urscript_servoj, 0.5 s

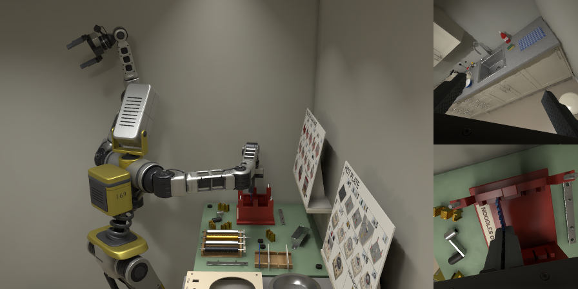R joints 90 38 -84 75 -90 91 -7, 550 -218 989, 6 7 -100, 69 -72 -1, 2. L joints 150 -9 11 42 15 104 120, -21 277 1624, -78 47 -42, 59 31 -75, 110. Torso joints 407. Base. Camera -906 -1544 1806, 65 70 -29, 73 -68 -1
servoj([1.5790, 0.6597, -1.4608, 1.3078, -1.5770, 1.5936, -0.1149]) # right
rq_move(251) # right
servoj([2.6233, -0.1554, 0.2006, 0.7341, 0.2536, 1.8223, 2.0866]) # left
rq_move(0) # left
set_torso([0.407])
set_base([0.000, 0.000, 0.0000])

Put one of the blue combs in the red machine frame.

servoj([1.5622, 0.6664, -1.4647, 1.3227, -1.5841, 1.5769, -0.1167]) # right
rq_move(254) # right
set_base([0.000, 0.000, -0.0002])
